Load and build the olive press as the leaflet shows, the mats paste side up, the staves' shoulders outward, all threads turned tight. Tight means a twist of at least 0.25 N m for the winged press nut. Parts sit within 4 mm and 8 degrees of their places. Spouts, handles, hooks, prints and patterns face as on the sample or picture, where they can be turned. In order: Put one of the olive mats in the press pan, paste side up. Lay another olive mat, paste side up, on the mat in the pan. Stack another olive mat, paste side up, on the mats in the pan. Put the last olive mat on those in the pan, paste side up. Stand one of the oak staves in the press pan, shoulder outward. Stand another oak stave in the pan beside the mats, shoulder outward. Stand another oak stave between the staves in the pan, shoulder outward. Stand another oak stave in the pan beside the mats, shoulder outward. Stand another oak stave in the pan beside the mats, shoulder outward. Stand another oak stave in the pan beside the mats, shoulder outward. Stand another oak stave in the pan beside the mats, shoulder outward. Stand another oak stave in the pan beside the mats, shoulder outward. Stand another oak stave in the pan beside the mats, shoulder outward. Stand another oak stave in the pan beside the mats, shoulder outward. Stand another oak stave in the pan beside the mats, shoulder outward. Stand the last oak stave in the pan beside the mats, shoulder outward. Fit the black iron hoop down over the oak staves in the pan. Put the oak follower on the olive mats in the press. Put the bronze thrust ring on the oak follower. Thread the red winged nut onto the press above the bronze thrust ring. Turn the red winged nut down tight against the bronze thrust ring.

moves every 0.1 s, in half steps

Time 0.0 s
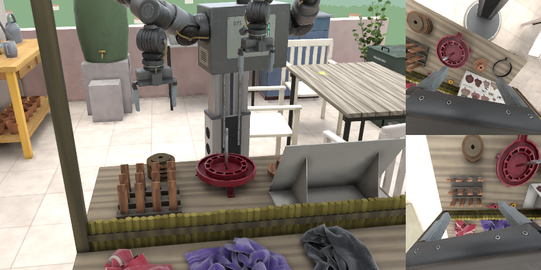C524 R462612551500600500595500532110e427516595 L551600610500600500595500532110e607501622

hold
B500500498
B500500493
B500500486
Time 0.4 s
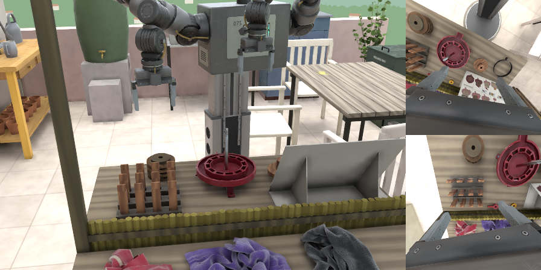C524 R461612552500600500595500531110e426516596 L551600610500600500595500531110e607501622

B500500479
R497500502 B500500473
B500500466
B500500460
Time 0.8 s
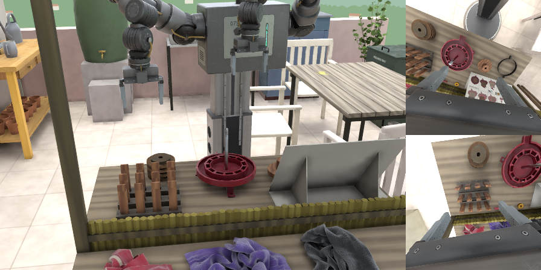C524 R449612560500600500598500522110e419516605 L543600609500600500598500522110e601501617

B500500455
B500500448
R498500501 B500500443
B500500438
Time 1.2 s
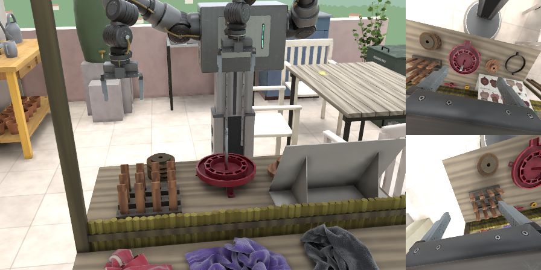C524 R432612574500600500600500508110e407516625 L532600610500600500600500508110e590501608

B500500434
R499498503 B500500429
L499500503 B500500427
B500500423
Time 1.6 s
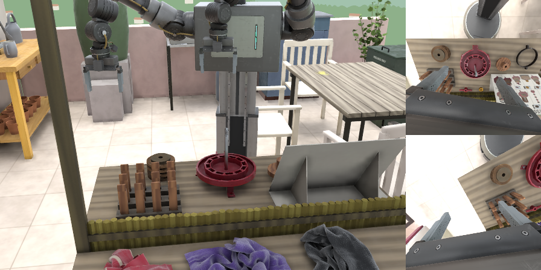C524 R408612603500600500599500484110e397516654 L514600614500600500599500485110e572501600

R501500502 B500500420
B500500418
B500500418
B500500416
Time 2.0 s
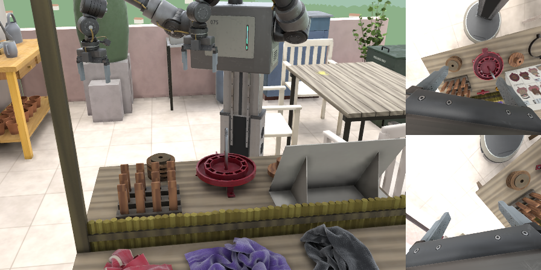C524 R391613639500600500592500461110e393516691 L496600623500600500592500461110e549501595

B500500414
L501498502 B500500416
B500500417
B500500417
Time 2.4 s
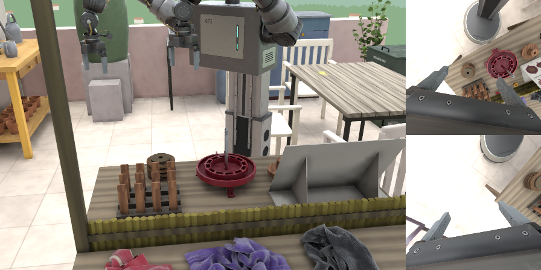C524 R383613679500600500579500439110e398516728 L481600637500600500579500439110e525501596

L502500499 B500500418
B500500421
B500500424
B500500427
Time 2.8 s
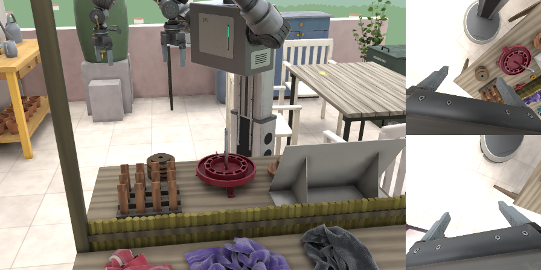C524 R385613717500600500562500422110e412516761 L470600653500600500562500422110e504501603

B500500432
B500500436
B500500440
R501498497 B500500444
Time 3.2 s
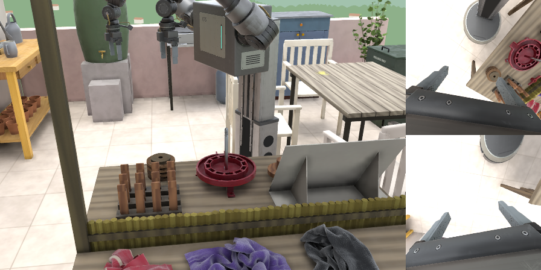C524 R393612746500600500546500411110e429516785 L465600667500600500546500411110e487501612

B500500450
B500500456
R501500497 L501500497 B500500463
B500500469
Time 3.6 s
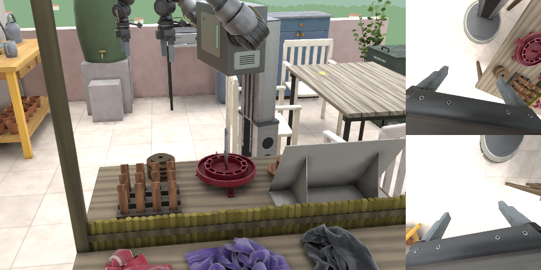C524 R402612764500600500534500406110e443516800 L463600677500600500534500406110e478501620

B500500475
B500500481
R499500498 B500500488
R498500497 L501500497
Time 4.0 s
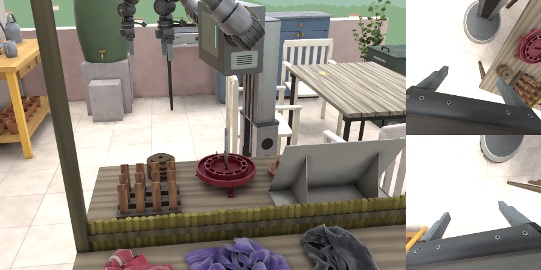C524 R406612771500600500530500404110e450516805 L462600680500600500530500404110e474501624

B506500499
B519500501
B533500501
B545500501
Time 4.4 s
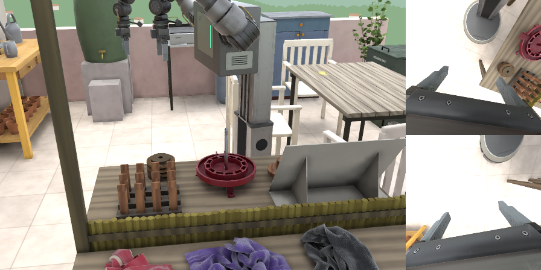C524 R398612768499600500530500404110e443516803 L455600677499600500530500404110e466501622

R486506496 B554500500
B559500500
B560500500
B558500500
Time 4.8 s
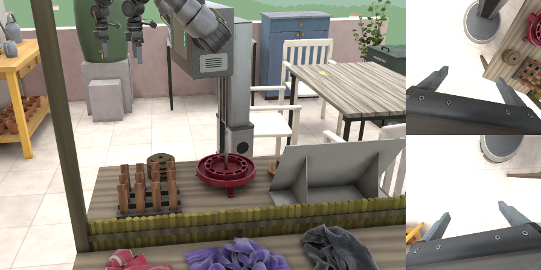C524 R371613760500600500530500405110e419516796 L428600669500600500530500405110e443501614

B553500500
B542500500
B530500500
B516500500
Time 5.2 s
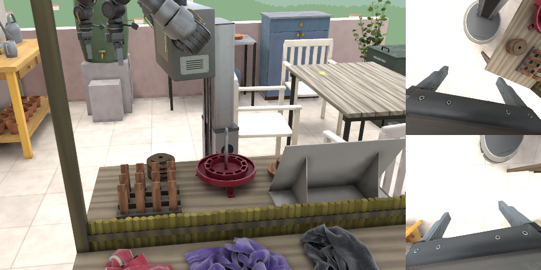C524 R354613754501600500530500404110e401516790 L411601664501600500530500405110e425501609

B505500502
B500500507
B499500514
B499500521
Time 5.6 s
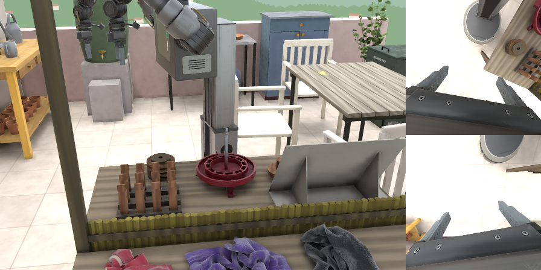C524 R354612751500600500532500405110e398516788 L414600663500600500532500405110e425501607

R491502493 B500500528
B501500535
B501500541
L503498498 B500500547
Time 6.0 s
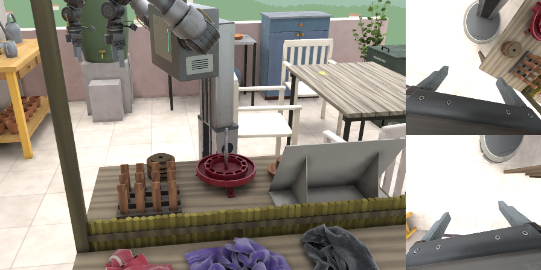C524 R345613735500600500542500409110e386516777 L414600654500600500543500409110e432501600

B499500553
R503498498 B499500559
B500500563
R498500497 B500500568
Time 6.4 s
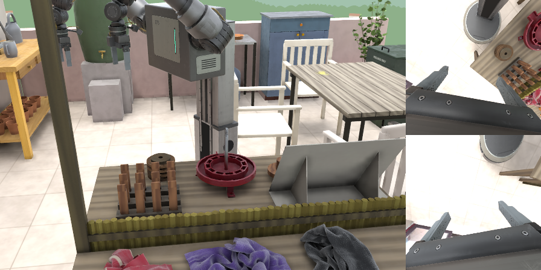C524 R338612711500600500556500417110e370516758 L419600642500600500556500417110e445501591

B500500572
L502500499 B500500576
B500500578
B500500581
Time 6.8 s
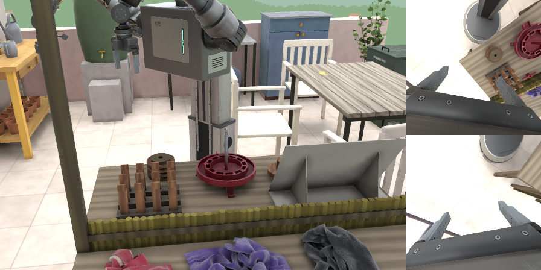C524 R333612676500600500573500432110e354516728 L427600626500600500573500432110e465501583

R502500499 B500500582
B500500584
B500500584
B500500584
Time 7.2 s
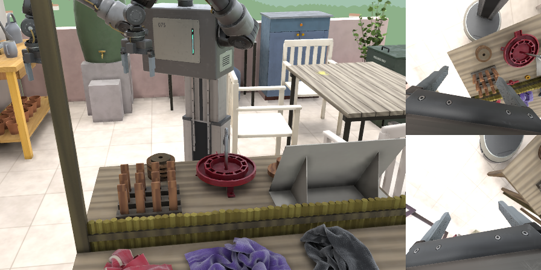C524 R338613631500600500590500455110e345516692 L443600610500600500590500456110e488501579

R503498501 B500500583
B500500581
B500500581
B500500578
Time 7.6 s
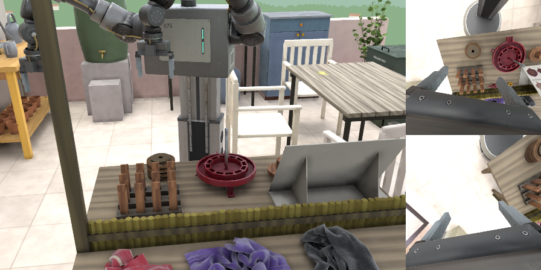C524 R351612599500600500597500476110e344516655 L458600601500600500597500476110e512501581

B500500575
B500500571
B500500567
B500500562
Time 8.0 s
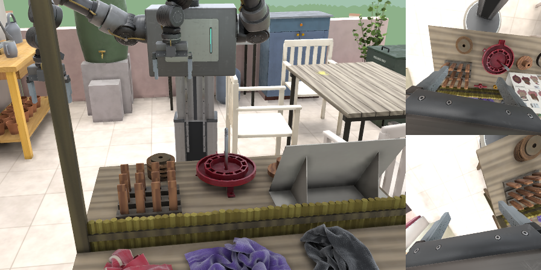C524 R373612567500600500600500500110e352516623 L476600595500600500600500500110e531501588

B500500557
B500500552
B500500546
R498500501 B500500540
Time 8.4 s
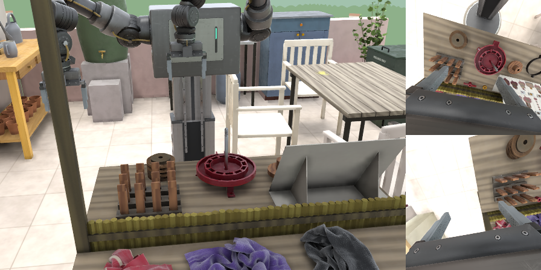C524 R389612552500600500599500513110e362516602 L487600594500600500599500513110e544501595

R498500504 B500500533
B500500526
B500500519
B500500512
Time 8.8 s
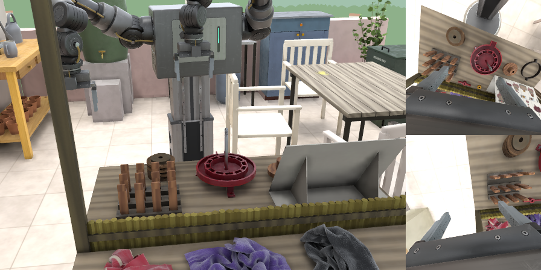C524 R399612544500600500598500522110e368516592 L494600594500600500598500522110e550501600

R498500501 L498500501
hold
hold
B500500500
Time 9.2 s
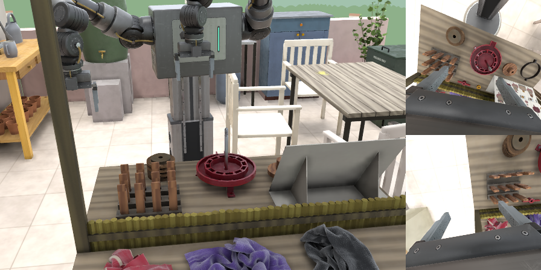C524 R400613544500600500597500522110e368516590 L494600594500600500597500523110e551501601

R498500501500498500500
R497502502500496500500
R493502504499492498500
R487504505499488498500
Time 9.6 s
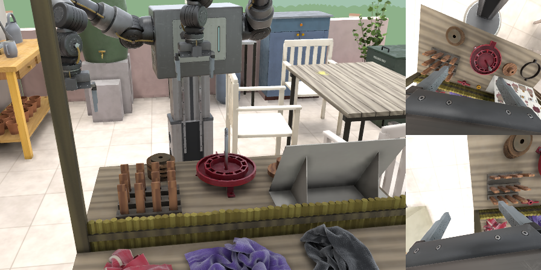C524 R399613544501600500596499526110e367517591 L494600594500600500597500523110e551501601

R482506508499484498500e488502514
R478510510498482497500e487502517
R478512513496478498500e481504523
R476514514495474496500e477508525
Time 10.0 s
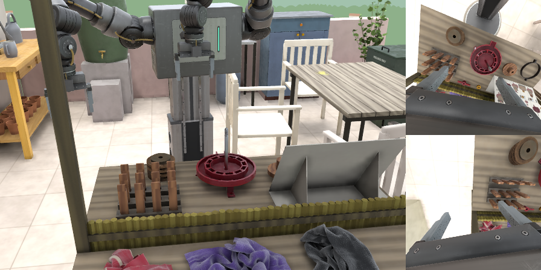C524 R394615546503600498592498540110e364517595 L494600594500600500597500523110e551501601

R473518518497470495500e476510526
R473520521497466495500e473514530
R474524522494462494500e472520531
R475528524494460494500e469520534
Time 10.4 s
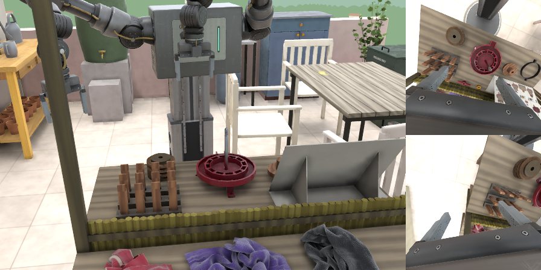C524 R389620550508600496579496561110e359520601 L494600594500600500597500523110e551501601

R478532527493458492500e468524533
R482536529492454491500e467528535
R488540530490450492500e467532535
R493544532488446491500e469538534
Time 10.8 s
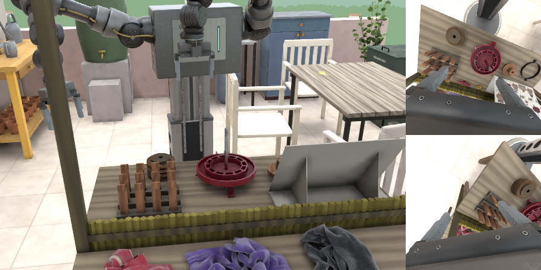C524 R386627556515599494555497584110e352526608 L494600594500600500597500523110e551501601

R500548535487444489500
R509550534485440490500
R516552535482438490500e472548528
R525552534481436488500e473554525
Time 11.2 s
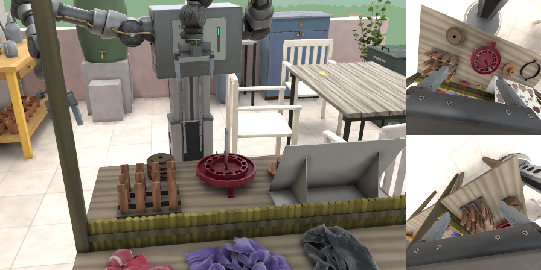C524 R387638563526596492515504599110e346535614 L494600594500600500597500523110e551501601

R536554534479434487500e473560525
R543554533476432486500e480560517
R551554532473430486500e484562512
R560550532470430488500e486562508
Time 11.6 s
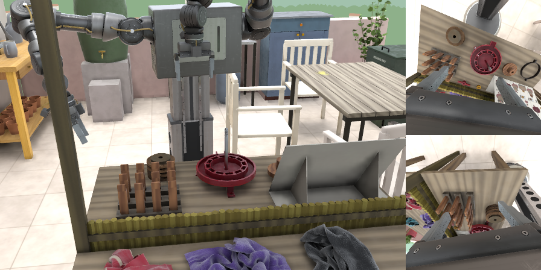C524 R397649570539592491470522593110e342547618 L494600594500600500597500523110e551501601

R568548532467428487500e489562504
R574542531464428486500e491560501
R578540531462428487500e496564493
R580532530460430487500e502560487
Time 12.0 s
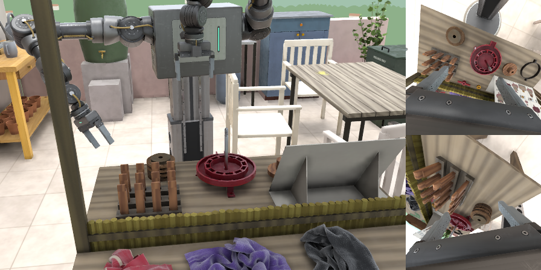C524 R410657575550586491437543564110e340560618 L494600594500600500597500523110e551501601

R583528530458430488500
R583524530456430489500
R583520530456432489500
R580514530453432488500e509546472
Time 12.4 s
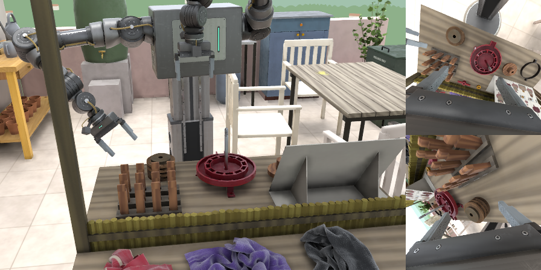C524 R429662582562578494422562506110e341571614 L494600594500600500597500523110e551501601

R575510530453434488500e514540469
R573506529452436489500e517532462
R569506534453438491500e520534463
R561504529455442491500e518528464
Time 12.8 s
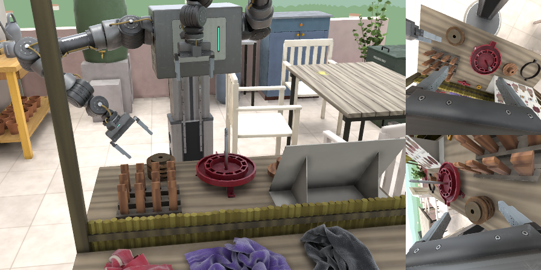C524 R443664588569572499436560453110e344578607 L494600594500600500597500523110e551501601

R555502530457444490500e521526465
R549500529458446492500e519516461
R542498529458450492500e521514465
R537498527459454494500e517508467
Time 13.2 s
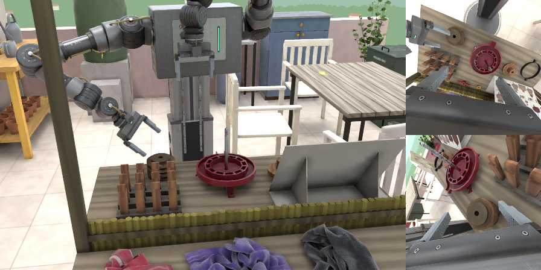C524 R451664592572569503459546421110e348582599 L494600594500600500597500523110e551501601

R531498526462456494500e519508468
R528498523465458495500e517502467
R522498522467462496500e518502471
R518498519470466497500e517502474
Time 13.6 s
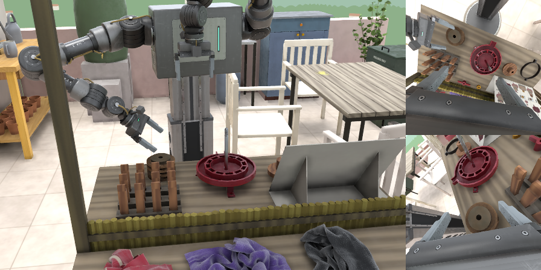C524 R457663598573568508490522403110e352583593 L494600594500600500597500523110e551501601

R514498515475470496500e515500478
R511498515477472497500e514500480
R509498511480476498500e512496481
R506500510483480498500e511498484
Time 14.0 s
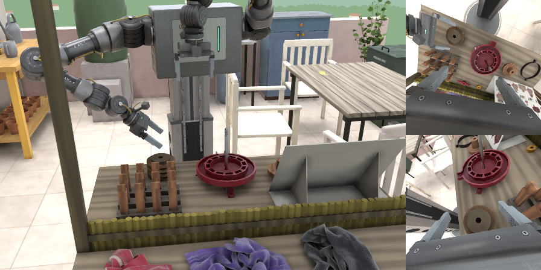C524 R460663600572568511508507401110e355583589 L494600594500600500597500523110e551501601

R504498507487484498500e508494486
R504500507490488499500e506498490
R502500503495494499500e504500495
R501500502497496499500
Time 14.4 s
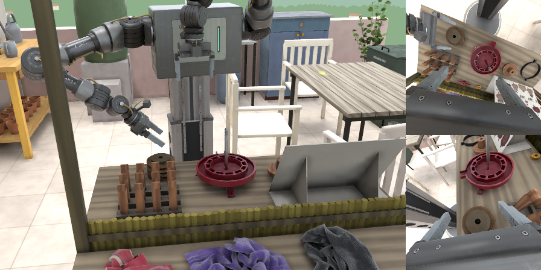C524 R460663601572568512515501401110e356583586 L494600594500600500597500523110e551501601

hold
hold
hold
R501504502 L507486500500496500500
R500514500500502500486 L516474500500490500500
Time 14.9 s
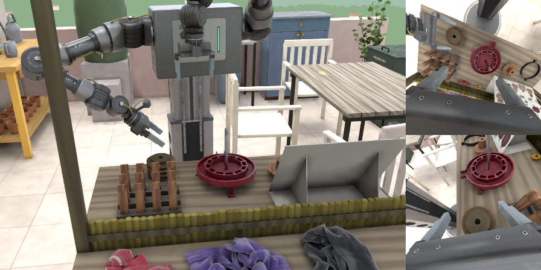C524 R460663601572568512516500401110e356583586 L494599594500600500597500523110e552501601

R500538500e502532511 L547474498500482500500
R498560501e508546509 L579486496500476500500
R498560501 L601508494500472500500
R502546499 L610528494500470500500
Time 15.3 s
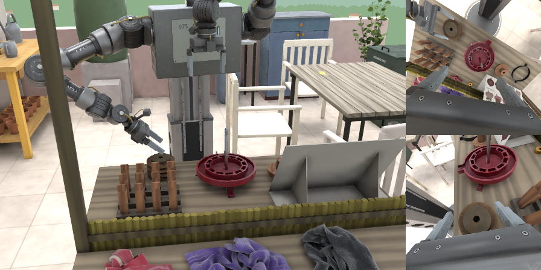C524 R460673602572568512515500401096e358590587 L507596593500600500592500538110e565499603

R502524499 L608542495500468500500
L604548495500468500500e585528494
L600554497500468500500e580534495
R498500501 L598558498502468499460e579540496
